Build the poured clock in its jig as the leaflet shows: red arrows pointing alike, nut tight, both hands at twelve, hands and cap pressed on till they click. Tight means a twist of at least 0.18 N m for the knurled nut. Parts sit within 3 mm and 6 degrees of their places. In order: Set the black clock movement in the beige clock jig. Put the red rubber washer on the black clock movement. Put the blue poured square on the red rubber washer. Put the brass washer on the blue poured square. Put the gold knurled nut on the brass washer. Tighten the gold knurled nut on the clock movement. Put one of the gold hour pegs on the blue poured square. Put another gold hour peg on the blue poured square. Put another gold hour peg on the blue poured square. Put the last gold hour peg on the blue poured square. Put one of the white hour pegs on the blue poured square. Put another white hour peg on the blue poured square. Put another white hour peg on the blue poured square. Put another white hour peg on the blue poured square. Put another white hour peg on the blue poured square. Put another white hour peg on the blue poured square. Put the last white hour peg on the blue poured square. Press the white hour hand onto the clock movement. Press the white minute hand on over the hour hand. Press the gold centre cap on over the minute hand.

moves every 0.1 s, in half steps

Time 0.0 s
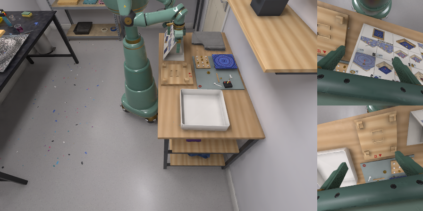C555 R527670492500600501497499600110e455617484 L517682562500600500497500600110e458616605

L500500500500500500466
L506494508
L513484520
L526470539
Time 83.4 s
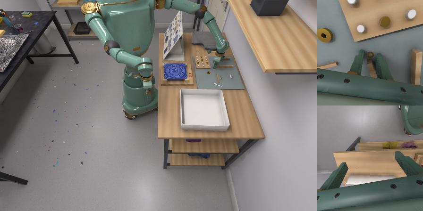C555 R481697414500600500482500598110e428651464 L617744523500600500547500588028e575650566

L494500502
hold
L498502500
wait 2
L498500502500502500495
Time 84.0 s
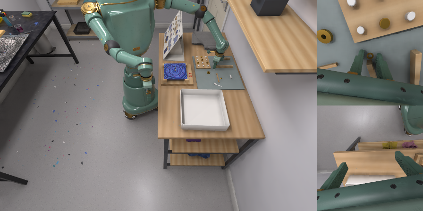C555 R481697414500600500482500598110e428651464 L617744523500600500547500588028e575649567

hold
L500500502500500500495
hold
L500500500500500500495
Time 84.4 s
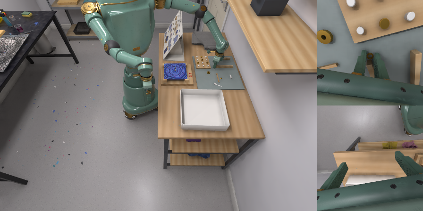C555 R481697414500600500482500598110e428651464 L617744523500600500547500588018e575649567

hold
L500500500500500500496
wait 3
L500490500
L500478500
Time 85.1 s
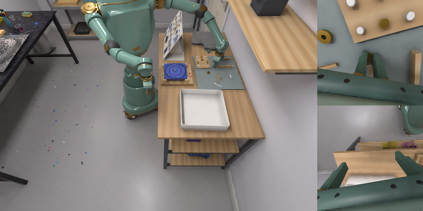C555 R481697414500600500482500598110e428651464 L617744523500600500547500588015e575649568

L500466500
L496460500
L482456497500508500500
L466458491500516500500e507466526
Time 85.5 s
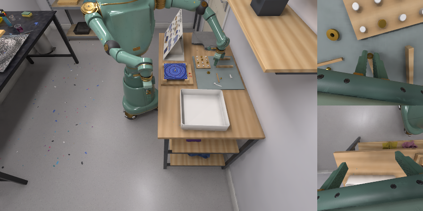C555 R481697414500600500482500598110e428651464 L615736523501600500549500587015e576644572

L435462482500528502500
L409466475500540502500
L387468474500552502500
L377470474502562502500
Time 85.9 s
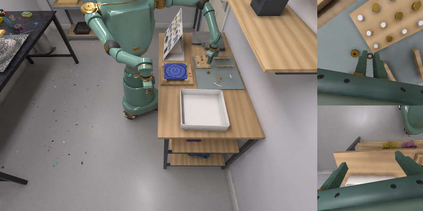C555 R481697414500600500482500598110e428651464 L601729519501600499567500574015e577638579

L373472477502568502500
L371476477500572502500
L373478475500574502500
L377478474500572502500e501498464
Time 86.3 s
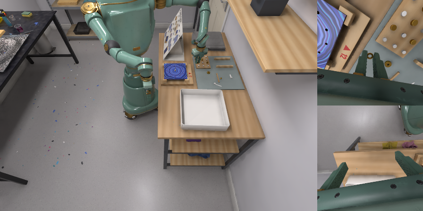C555 R481697414500600500482500598110e428651464 L572723513501600500596499526015e577638579

L379480472500570502500e500498454
L387484474500564502500e498502446
L395488474500556502500e496502438
L407492475500548502500e492508436
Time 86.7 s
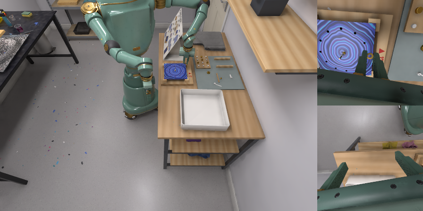C555 R481697414500600500482500598110e428651464 L550720508501600500599499484015e577637567

L421498477500538502500e490508440
L429502481500530502500
L445508482500522502500
L457514486500518500500
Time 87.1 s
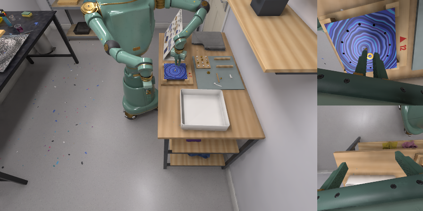C555 R481697414500600500482500598110e428651464 L532720502500600500590500457015e574639555

L478518493500510500500
L492520498
L498512502
L500504502
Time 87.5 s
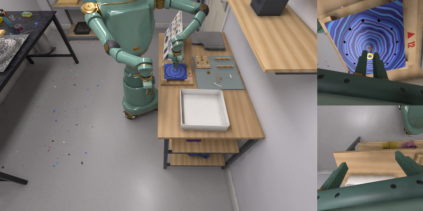C555 R481697414500600500482500598110e428651464 L529724501500600500588500453015e573642552

hold
hold
hold
L502500502
L504500502
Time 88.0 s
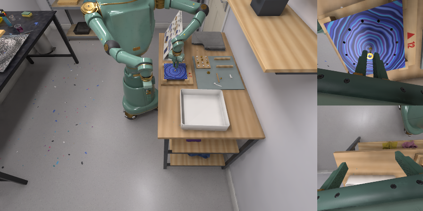C555 R481697414500600500482500598110e428651464 L530724501500600500588500453015e573642552

hold
L500502502
L500504502
L500508500
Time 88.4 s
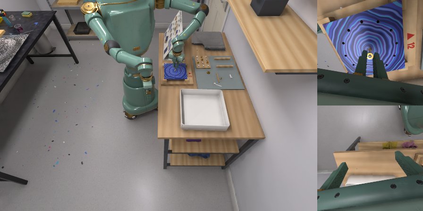C555 R481697414500600500482500598110e428651464 L530725502500600500588500453015e573642553

L500510500
L500510500
L500508502
L498508502
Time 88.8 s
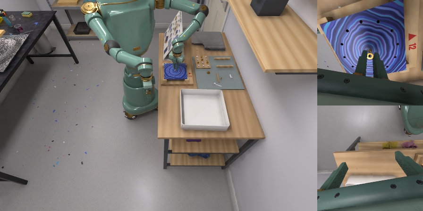C555 R481697414500600500482500598110e428651464 L530727502500600500588500453015e573643552

L498510502
L500510500
L500510500
L500508500
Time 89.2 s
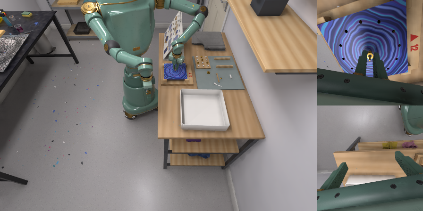C555 R481697414500600500482500598110e428651464 L530730502500600500588500453015e573644552

L500508502
L500508502
L498508500
L498506500
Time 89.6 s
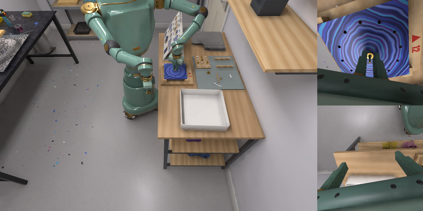C555 R481697414500600500482500598110e428651464 L530732502500600500588500453015e572646552

L500506500
L500504500
L500504500
L498504502
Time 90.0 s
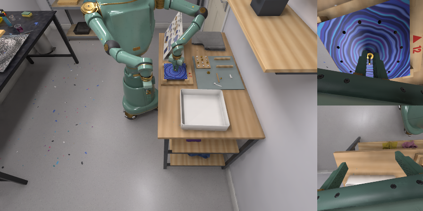C555 R481697414500600500482500598110e428651464 L530733501500600500588500453015e572646552

L498506502
hold
L500502500
L500500500
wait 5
L500500500500500500524
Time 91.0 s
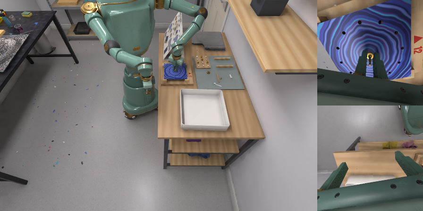C555 R481697414500600500482500598110e428651464 L530733502500600500588500453015e572647551

hold
hold
hold
L500494500
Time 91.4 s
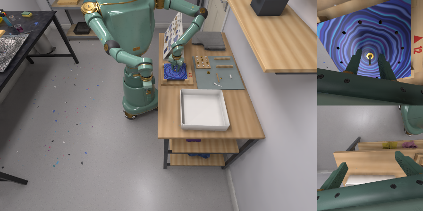C555 R481697414500600500482500598110e428651464 L530733501500600500588500453038e572647551

L500478500
L504458502
L518442503500492500500
L542440508500480500500
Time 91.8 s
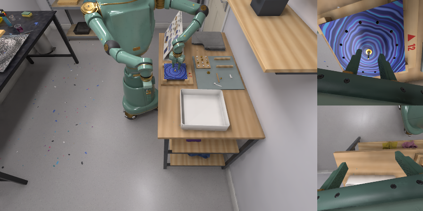C555 R481697414500600500482500598110e428651464 L532726502500600500589500455039e574642554

L581462513500460500500
L613490518500442500500
L625506518500432500500
L623514516502428498500
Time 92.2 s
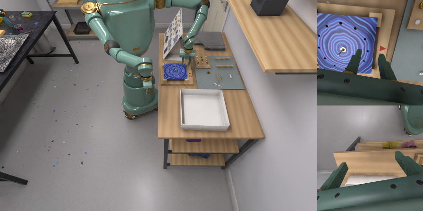C555 R481697414500600500482500598110e428651464 L550721505499600500599500485039e577638568

L615518512502426498500
L614522510500426498500
L610524508500428498500
L610524504500432498500
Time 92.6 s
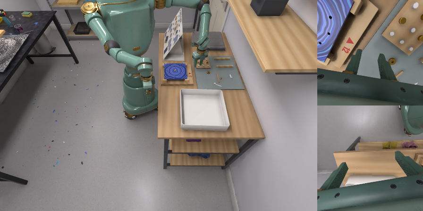C555 R481697414500600500482500598110e428651464 L578726507499600500590501544039e577639572

L596524501500444498500e499506478
L584524499500454498500
L568524498500466498500
L552526498500474498500
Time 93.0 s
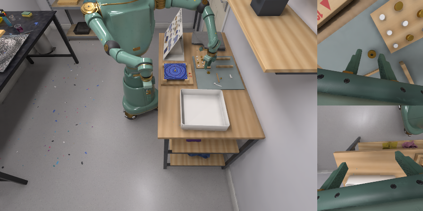C555 R481697414500600500482500598110e428652464 L596731507499600500569500573039e576641567

L530526497500484498500
L514524499500492498500
hold
L500504500
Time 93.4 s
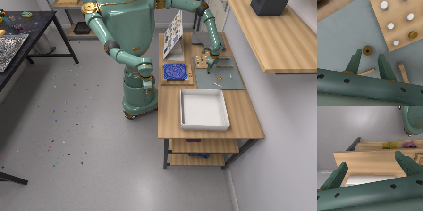C555 R481697414500600500482500598110e428652464 L601736507500600500562500578039e576644564

hold
hold
L498512496
L498524492500498500500
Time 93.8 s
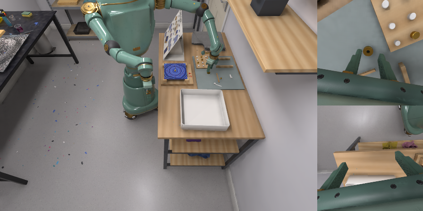C555 R481697414500600500482500598110e428651464 L601738506500600500562500578039e575645563

L498530490
L498528494
L498524498
L498518502
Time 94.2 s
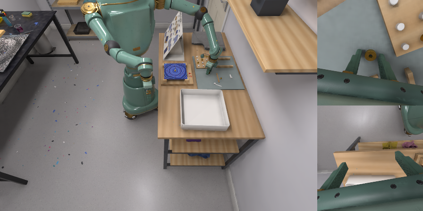C555 R481697414500600500482500598110e428652464 L600744505500600500562500579039e574649560

hold
hold
L500500500
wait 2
L500500500500500500481
hold
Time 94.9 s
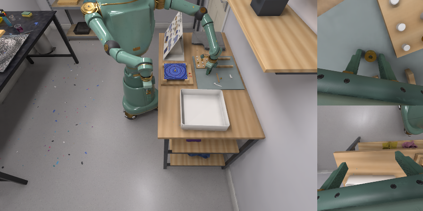C555 R481697414500600500482500598110e428652464 L600744505500600500562500579038e574649559

hold
hold
L498498500
L498486500
L496472500
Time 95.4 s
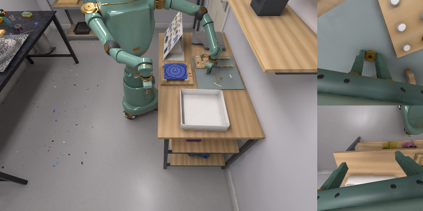C555 R481697414500600500482500598110e428652464 L600744505500600500562500579025e574649560

L478464499500496500500
L456460498500492500500
L434460496500488500500
L416460497500482500500e507468524
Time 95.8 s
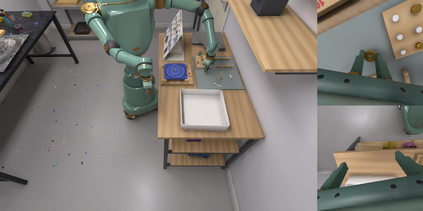C555 R481697414500600500482500598110e428651464 L592736504500600500558500582025e576643565

L398460500500478500500e507470516
L388458502500474502500
L384460502500472502500
L384460498502472502500
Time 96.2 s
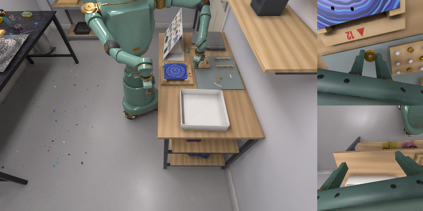C555 R481697414500600500482500598110e428651464 L569727504501600499542501591025e577638568

L388464498502474502500
L392468498500474500500
L404474495500478500500
L414480493500482502500
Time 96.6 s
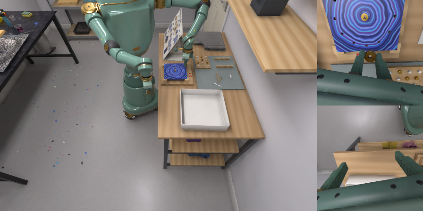C555 R481697414500600500482500598110e428651464 L547721503501600500525500597025e576636563

L424486493500486502500
L436492492500490500500e490494456
L446500494500492500500e488496456
L458508494500494500500
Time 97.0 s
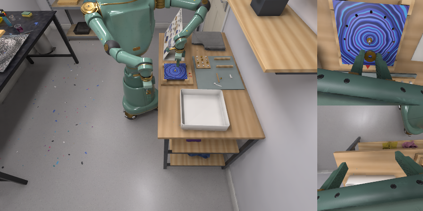C555 R481697414500600500482500598110e428651464 L534719502500600500517500599025e574635554

L476516499
L492518500
L500512502
hold
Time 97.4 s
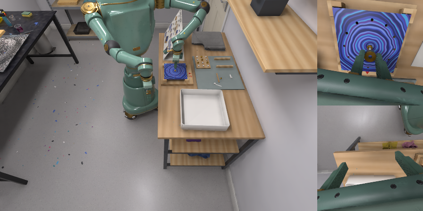C555 R481697414500600500482500598110e428651464 L530722501500600500515500599025e573637551

hold
hold
L500500500
L500504500
L500508500
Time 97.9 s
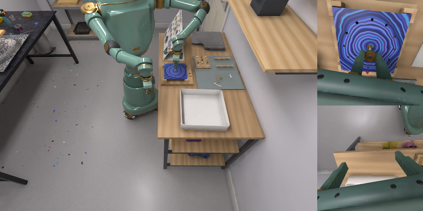C555 R481697414500600500482500598110e428651464 L530723501500600500515500599025e573637551

L500510500
L500508500
L498508500
L498508500
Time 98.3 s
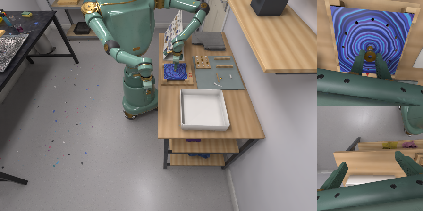C555 R481697414500600500482500598110e428651464 L530725501500600500515500599025e573639550

L500510502
L500510502
L500510500
L498508500
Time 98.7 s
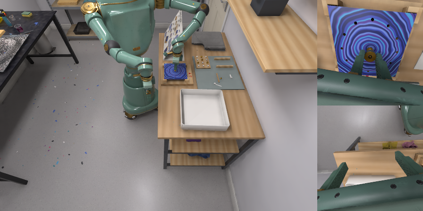C555 R481697414500600500482500598110e428651464 L530727501500600500515500599025e573640550

L498508500
L500508502
L500508502
L500510502
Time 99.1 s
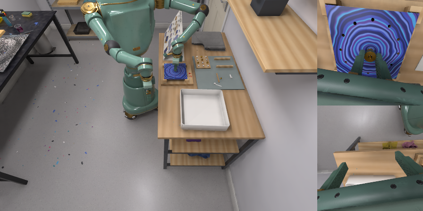C555 R481697414500600500482500598110e428651464 L530729501500600500515500599025e573641550

L498510500
L498508500
L500508500
L500506500
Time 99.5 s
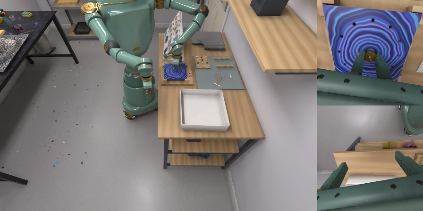C555 R481697414500600500482500598110e428651464 L530732501500600500515500599025e572642549

hold
hold
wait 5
L500498500500510500500
L500500500500548500500
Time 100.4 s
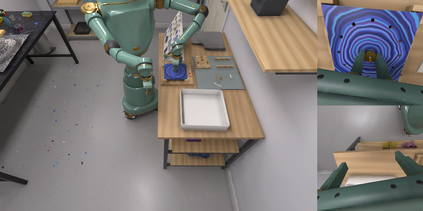C555 R481697414500600500482500598110e428651464 L530732501500600500518500598025e572643549

L500500500500584502500
L500502502500602502500
L500502502500606500500
L500500502500608500500
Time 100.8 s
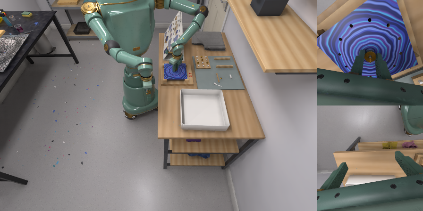C555 R481697414500600500482500598110e428651464 L530732501500600500576500565025e572643549

L500500502500608502500
L500502502500606502500
L500502502500606500500
L500500502500606500500
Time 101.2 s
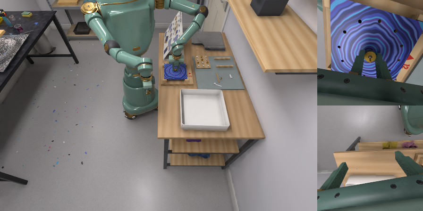C555 R481697414500600500482500598110e428651464 L530732501500600500600500492025e572643550

L500500502500608500500
L500502502500608502500
L500502502500608502500
L500500502500608500500
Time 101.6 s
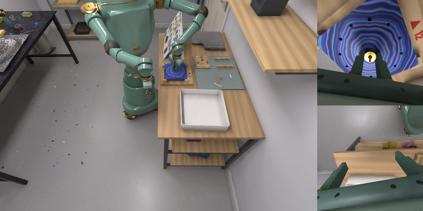C555 R481697414500600500482500598110e428651464 L530732501500600500564500423025e572644550

L500500502500606500500
L500502500500606500500
L500502500500606502500
L500502500500606502500
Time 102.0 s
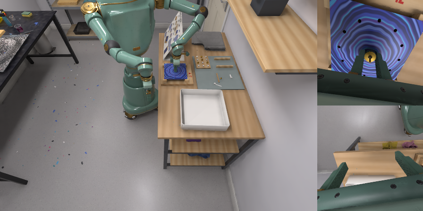C555 R481697415500600500482500598110e428651464 L530732501500600500491500400025e572644550

L500502500498606502500
L500502500498608500500
L500500500500606500500
L500500500500606500500
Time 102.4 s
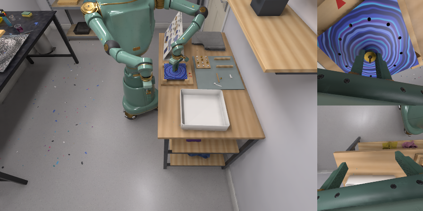C555 R481697414500600500482500598110e428651464 L530732501500600500423500436025e572645550

L500500500500608502500
L500502500498606502500
L500500500498606502500
L500500500500608502500
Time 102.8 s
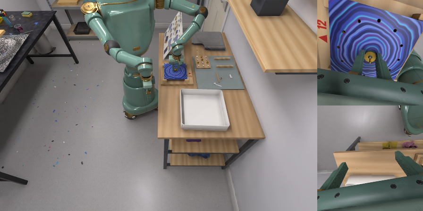C555 R481697415500600500482500598110e428651464 L530732501500600500400500509025e572645551

L500502500500606500500
L500502500498606500500
L500502500500598502500
L500502500500558502500
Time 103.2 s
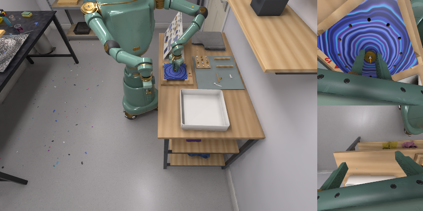C555 R481697415500600500482500598110e428651464 L530732501500600500429500570025e572645551

L500502500500522500500
hold
hold
L500502500500452500515
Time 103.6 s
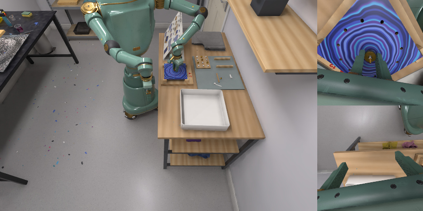C555 R481697414500600500482500598110e428651464 L530732501500600500442500582025e572646551

L500500500500406500510
L500500500500388498500
L498498500500388498500
L498498500500388498500e500496498
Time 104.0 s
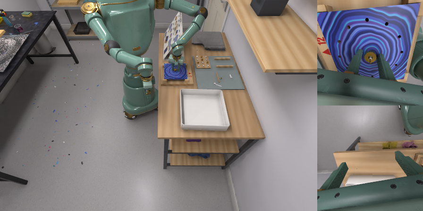C555 R481697414500600500482500598110e428651464 L530733501500600500405500531035e572646551

L500498502500388498500
L500498500500388498500
L500500502500386500500
L500500500500388500500
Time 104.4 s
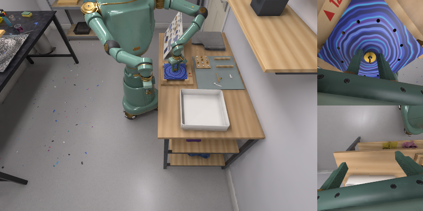C555 R481697414500600500482500598110e428651464 L530732501500600500418500443035e572646551

L500500500500386498500
L498498502500388498500e500496496
L498498502500388498500
L500498500500388500500
